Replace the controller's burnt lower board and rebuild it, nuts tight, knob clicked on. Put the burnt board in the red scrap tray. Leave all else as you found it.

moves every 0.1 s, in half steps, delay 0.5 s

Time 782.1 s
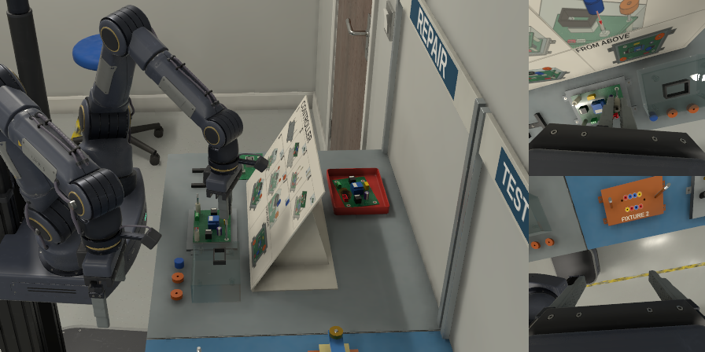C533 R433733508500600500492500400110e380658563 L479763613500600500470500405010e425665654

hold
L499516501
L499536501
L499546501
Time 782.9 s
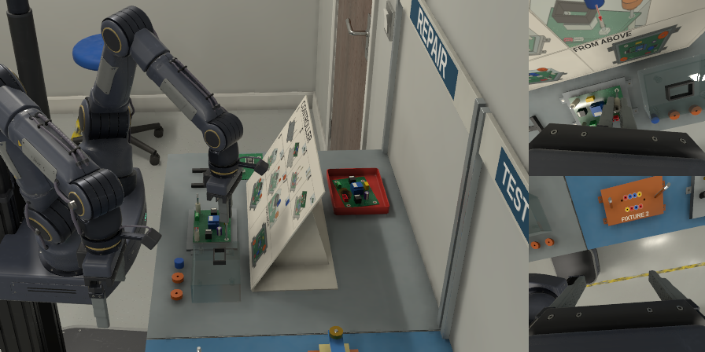C533 R433733508500600500492500400110e380658563 L479768614500600499470499405010e427666652

L499510501
L499504501
L499502501500500500512
hold
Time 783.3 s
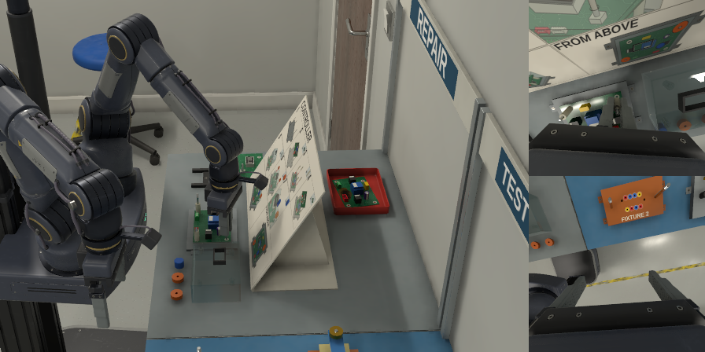C533 R433733508500600500492500400110e380658563 L479777614500600499470499405010e430669649

hold
hold
hold
hold
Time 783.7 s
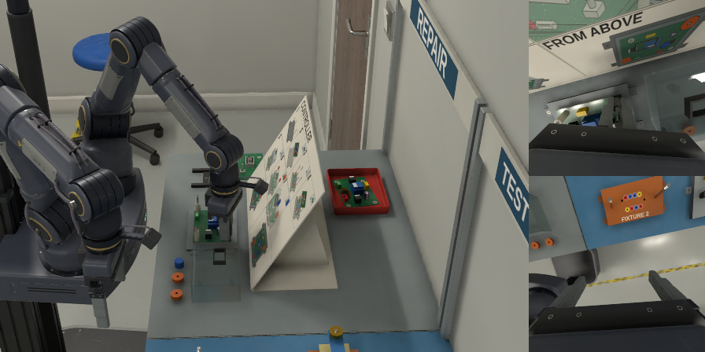C533 R433733508500600500492500400110e380658563 L479779613500600499470499405010e430670648

hold
hold
L497476503
L497452503
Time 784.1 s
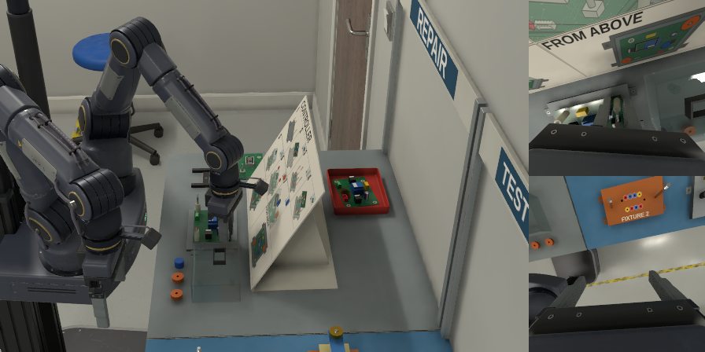C533 R433733508500600500492500400110e380658563 L479779613500600499470499405022e430670648

L497428503
L499418507500500500530
L498430528500498500500
L497458557500494500500e476476541
L495482588500490500500
L493494611500490500500
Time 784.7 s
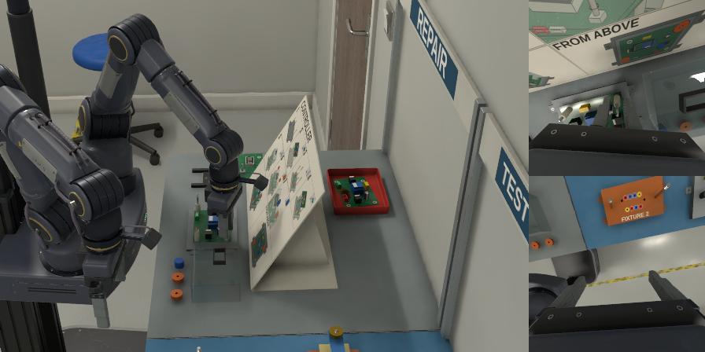C533 R433733508500600500492500400110e380658563 L479771614500600499470499405022e427667652

L494504622500488500500
L492512623501488501500
L494514625503488500500
L494514625501488499500
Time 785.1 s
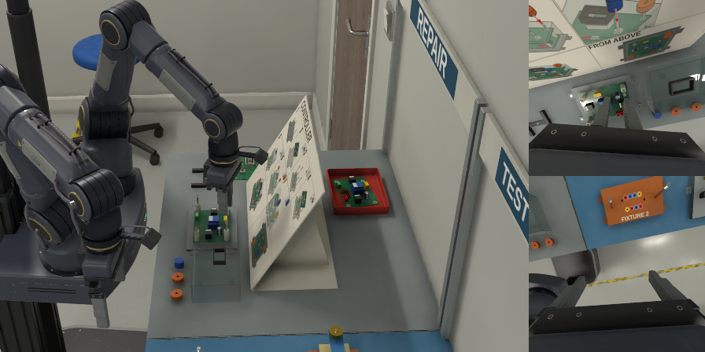C533 R433733508500600500492500400110e380658563 L479760622500600499472499404029e422661662

L492514623500488500500
L492514623500488500500e489496553
L492514626500488500500
L494514625503488500500
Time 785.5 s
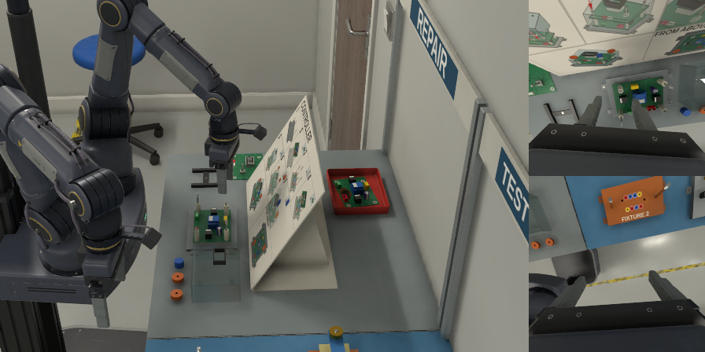C533 R433733508500600500492500400110e380658563 L478762648500600499481499402052e420657677

L505514622503488500500
L520516617501488501500
L546518580500488500500
L567520543501490499500
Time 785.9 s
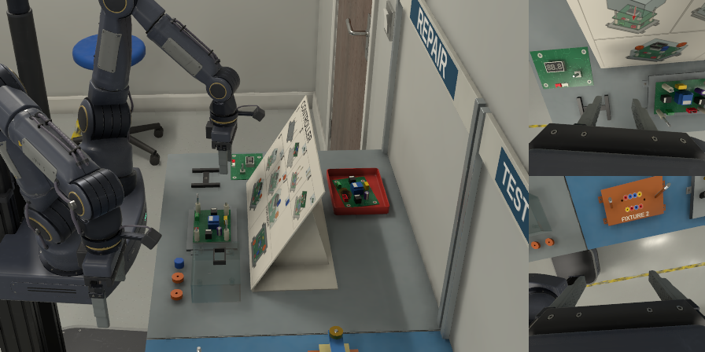C533 R433733508500600500492500400110e380658563 L477765674500600499490499401052e418656690

L563524514501492499500
L544526502
L523518499500498500500
hold
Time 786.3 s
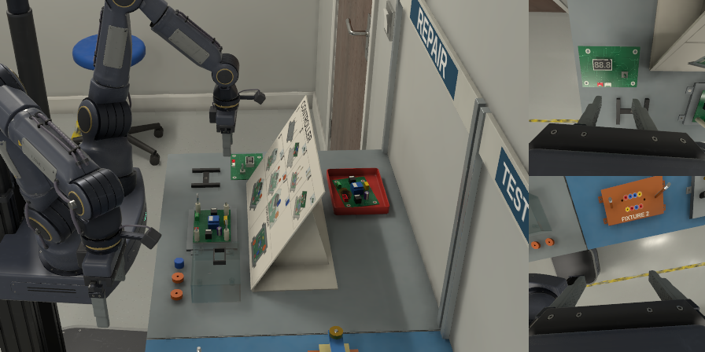C533 R433733509500600500492500400110e380658563 L480769699500600499499499400052e424658695

hold
hold
hold
hold
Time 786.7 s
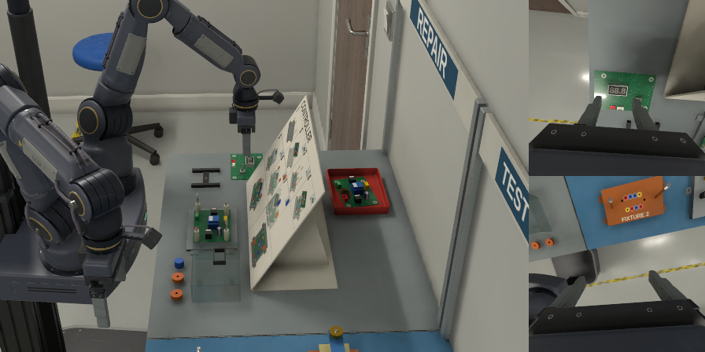C533 R434733508500600500492500400110e380658563 L491774702500600499503499400052e435662691

hold
L499498499
hold
hold
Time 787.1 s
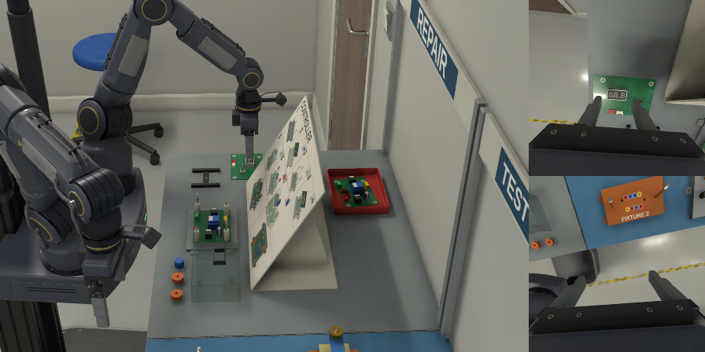C533 R433733508500600500492500400110e380658563 L492774702500600499504499400052e436662691

hold
L499514501501498499500
L497530503
L497536503
L497534503
L497524500
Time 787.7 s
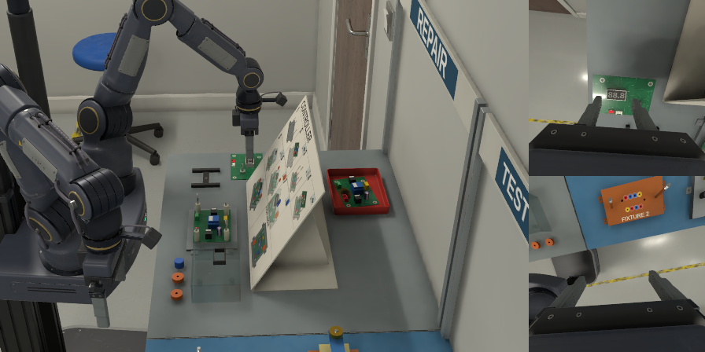C533 R433733508500600500492500400110e380658563 L492774702500600499504499400052e435662691

L497516500
hold
hold
hold
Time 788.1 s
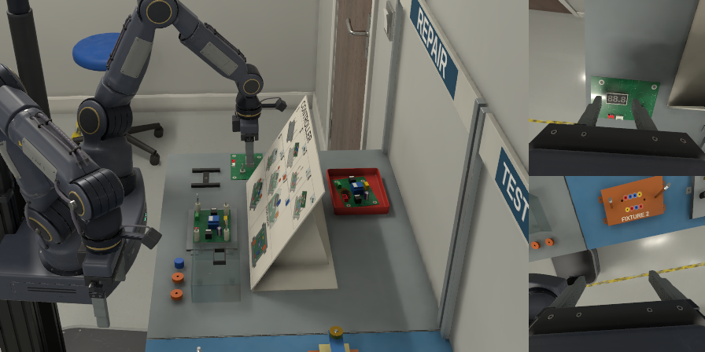C533 R433733508500600500492500400110e380658563 L492780702500600500505500400052e440665690

L499500501500500500476
hold
hold
L499498501
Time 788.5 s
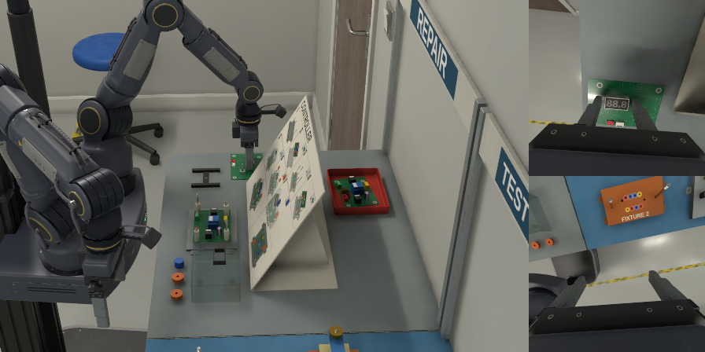C533 R433733508500600500492500400110e380658563 L492783702500600500505500400052e442665690

hold
hold
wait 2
L497480500
L494460500
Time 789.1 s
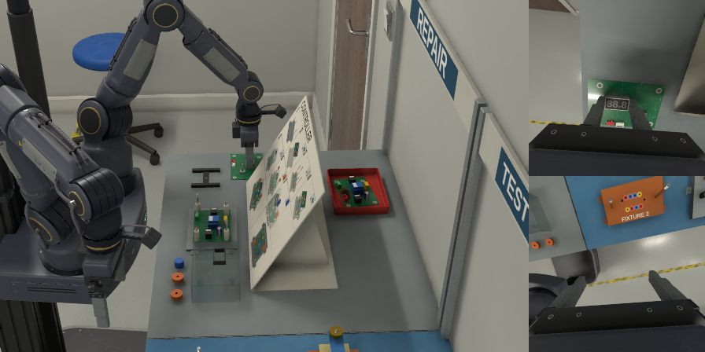C533 R433733508500600500492500400110e380658563 L492783702500600500505500400039e442666690

L476452502
L455454499e437472510
L436458484e423470513
L428460463e413472518
L442464439e427480512
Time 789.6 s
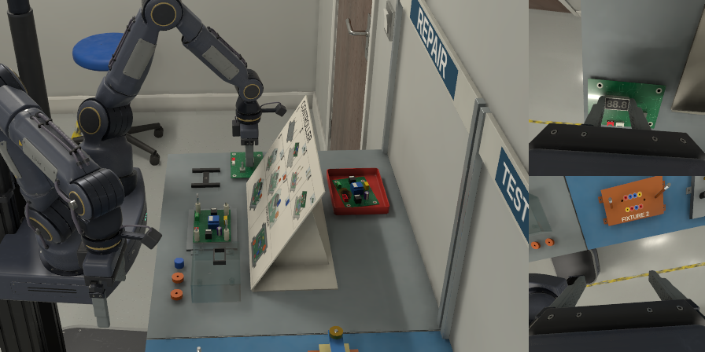C533 R433733508500600500492500400110e380658563 L491779702500600500505500400039e439664690

L465466417e450488498
L482466404e471492484
L489466403e481494477
L493468401e486496471
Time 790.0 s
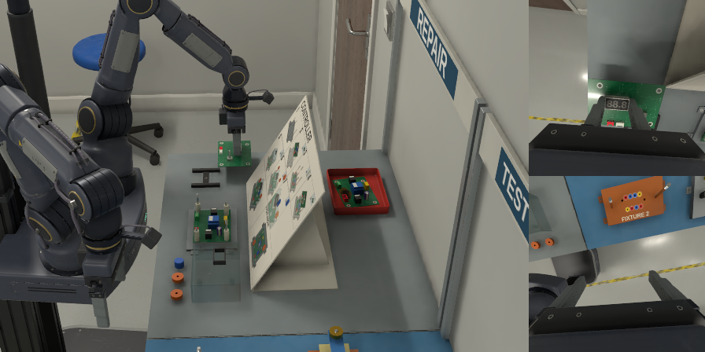C533 R433733508500600500492500400110e380658563 L479770698501600500505500400039e422658694

L493472404e491498465
L494480400e498500452
L493492398e503502443
L493500398e507504439
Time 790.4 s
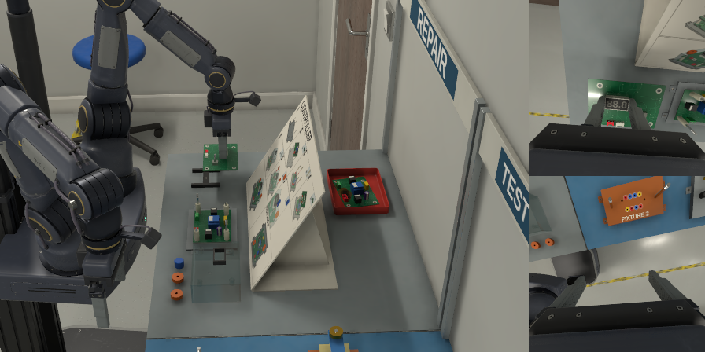C533 R433733508500600500492500400110e380658563 L474763679500600501505501400039e414656691

L493502401e507506439
L495504405e507510439
L495508414e508514442
L494520435
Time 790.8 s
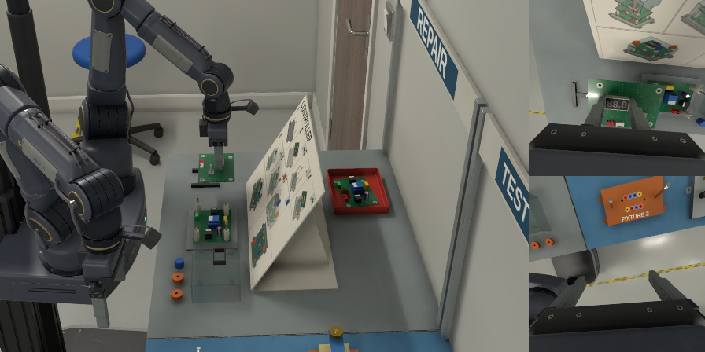C533 R433733508500600500492500400110e380658563 L473759657500600501505501400039e413656681

L497526459
L498518482
hold
hold
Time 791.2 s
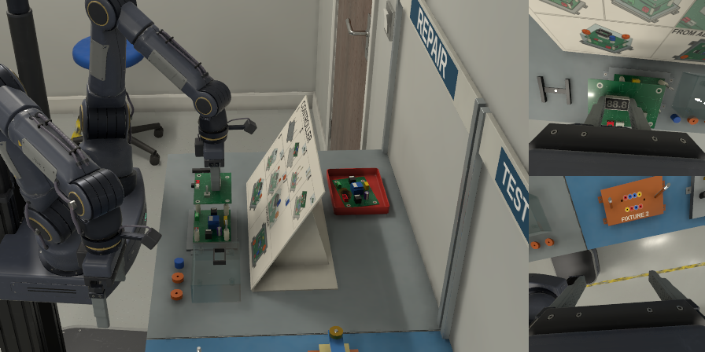C533 R433733508500600500492500400110e380658563 L472760636500600501505501400039e415658667

hold
hold
hold
L499500504
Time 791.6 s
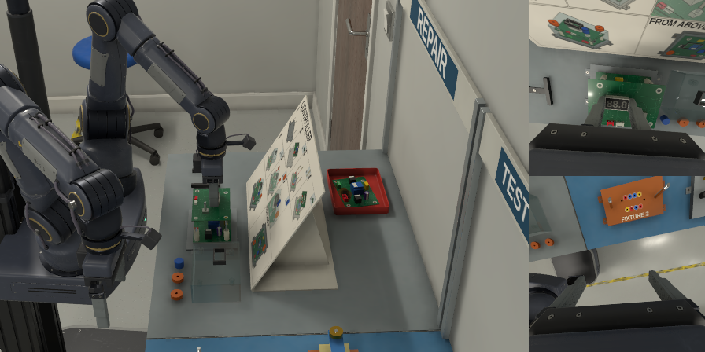C533 R433733508500600500492500400110e380658563 L472764630500600500505500400039e417660662

hold
L499498504
hold
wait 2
L499504501
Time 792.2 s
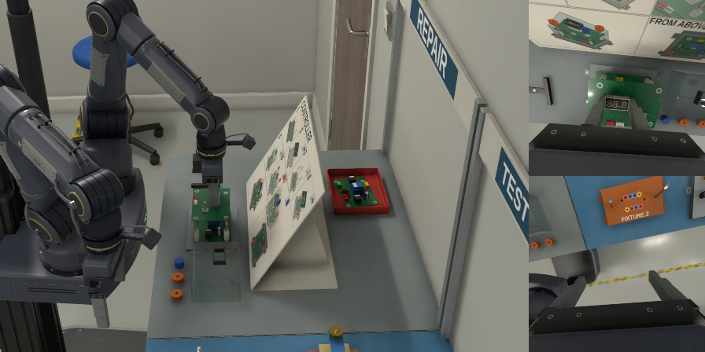C533 R433733508500600500492500400110e380658563 L472764630500600500505500400039e417660662

L499508501
L497512503
L497510503
L499506501
hold
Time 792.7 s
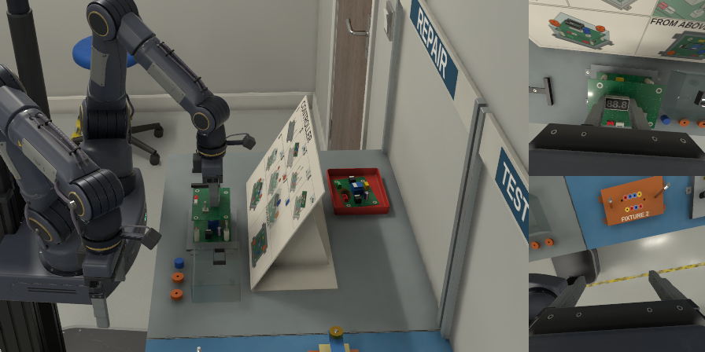C533 R433733508500600500492500400110e380658563 L472764630500600500505500400039e417660662

hold
hold
L497514503
L499526501
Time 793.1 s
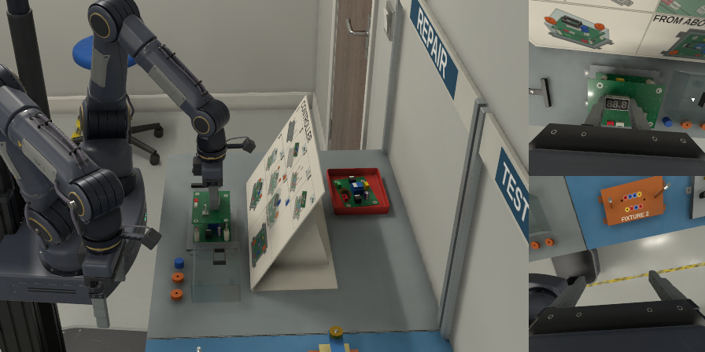C533 R433733508500600500492500400110e380658563 L472767630500600500505500400039e418660661

L499528501
L497520503
L497512503
L499506501
L500502503
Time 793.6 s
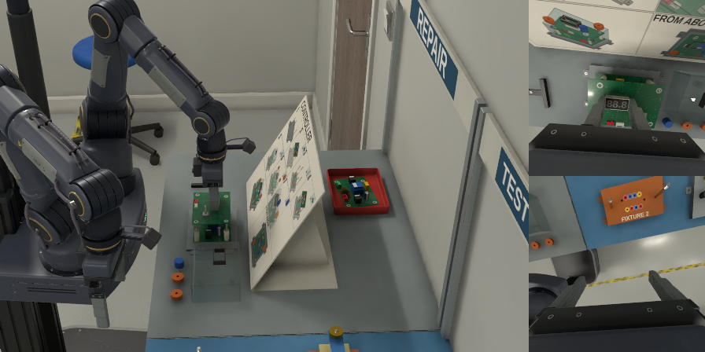C533 R433733508500600500492500400110e380658563 L472769630500600500504500400039e419661660

hold
hold
L499500501
hold
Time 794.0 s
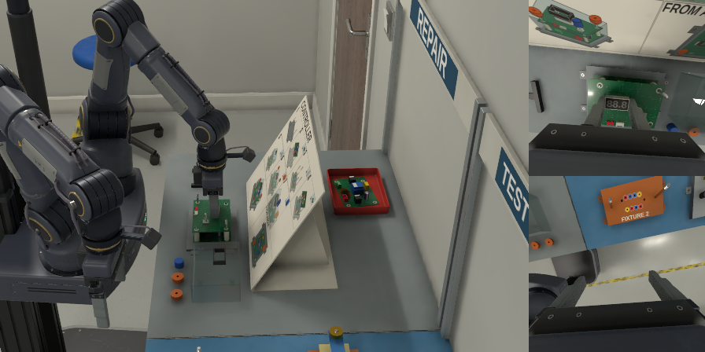C533 R433733508500600500492500400110e380658563 L472773630500600500505500400039e420662658

hold
L499500501500500500513
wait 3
L497500503
hold
hold
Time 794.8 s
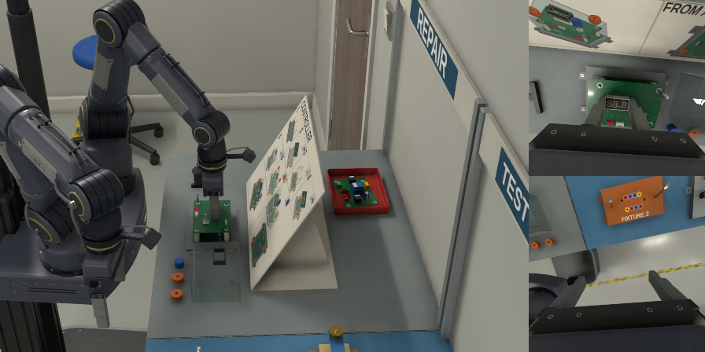C533 R433733508500600500492500400110e380658563 L472773630500600500505500400039e421662658

hold
L499486501
L499468501
L497454503
L499446499499500499506
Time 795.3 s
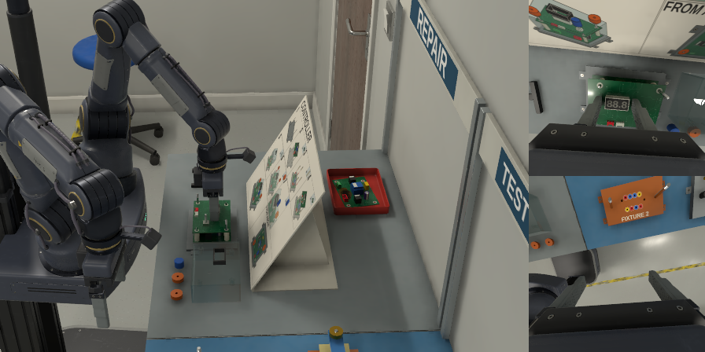C533 R433733508500600500492500400110e380658563 L472773630500600500505500400052e421662658

L502450474
L505464445
L508482415e503520443
L510492398e510530427
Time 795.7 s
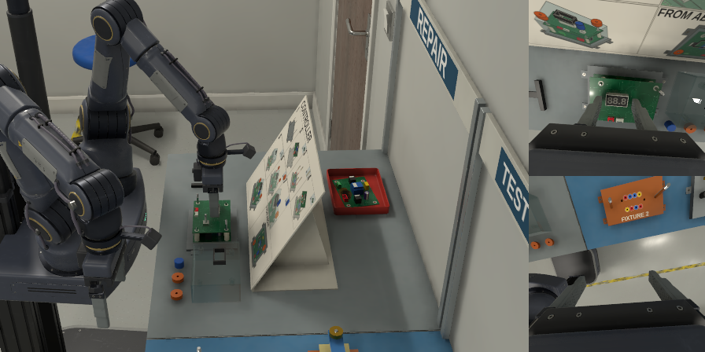C533 R433733508500600500492500400110e380658563 L472768630500600500504500400052e418660661

L510500392e514536426
L508506393
L509512399
L507516406
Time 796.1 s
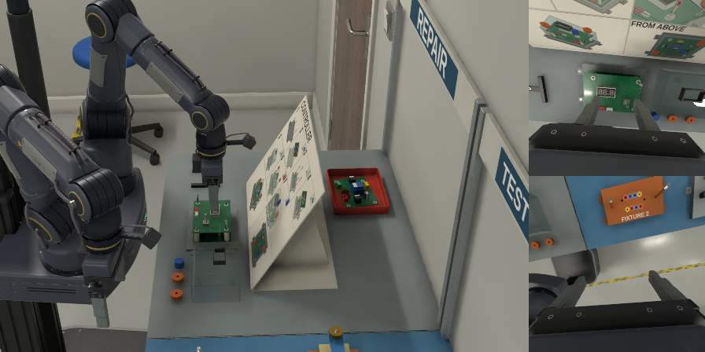C533 R433733508500600500492500400110e380658563 L473760619501600500505500400058e416661657

L506524429
L505528453
L502518477
L500504494
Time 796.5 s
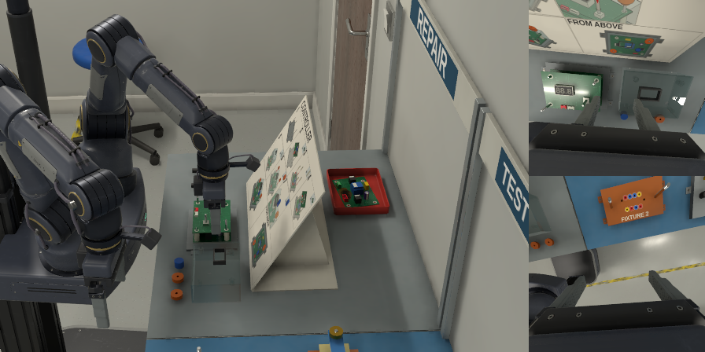C533 R433733508500600500492500400110e380658563 L475761596501600500505500400058e420670641

L499498501500502500500
hold
hold
L499510504
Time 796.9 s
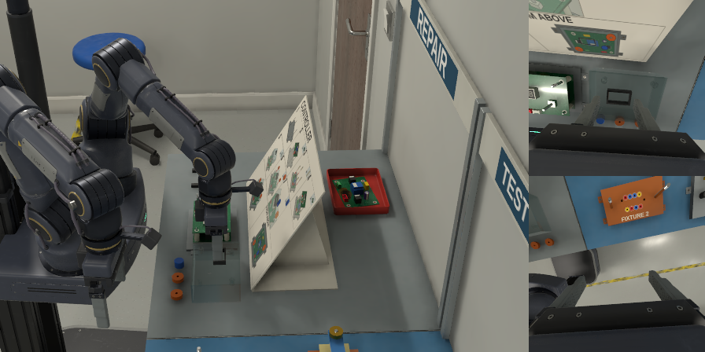C533 R433733508500600500492500400110e380658563 L476766584500600500505500400058e423677633

L499522504
L499522501
L499514501
hold
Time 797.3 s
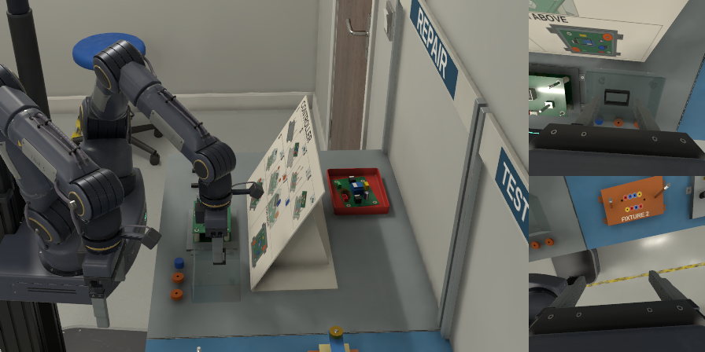C533 R433733508500600500492500400110e380658563 L476766584500600500504500400058e423677633

hold
hold
L499498501497500500476
hold
